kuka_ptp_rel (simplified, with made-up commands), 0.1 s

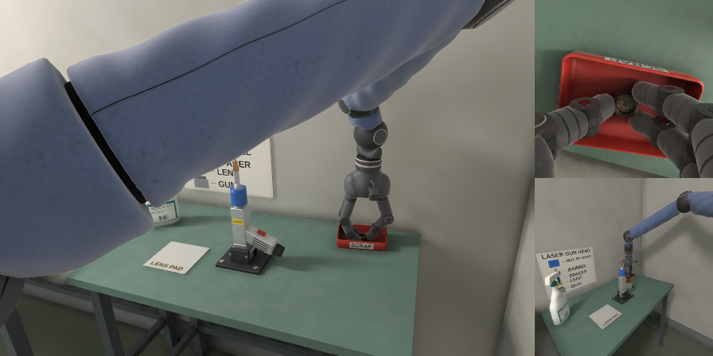R joints -42 118 12 86 -57 23 28, 673 -776 27, 1 3 -100, 20 98 3, 14, tips 0 -20 176, 15 17 178, -15 16 178. Torso joints 440. Base. Camera -152 -473 525, 93 -7 -36, -10 -99 -6

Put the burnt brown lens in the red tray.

PTP_REL {A1 0.10, A2 0.05, A3 -0.03, A4 -0.06, A5 -0.09, A6 0.10, A7 -0.06}
GRIP(16.4)
SET_thumb({thumb_x 0.0, thumb_y -1.2, thumb_z 0.1})
SET_index({index_x 0.0, index_y 1.0, index_z 0.0})
SET_middle({middle_x 0.0, middle_y 1.2, middle_z 0.0})
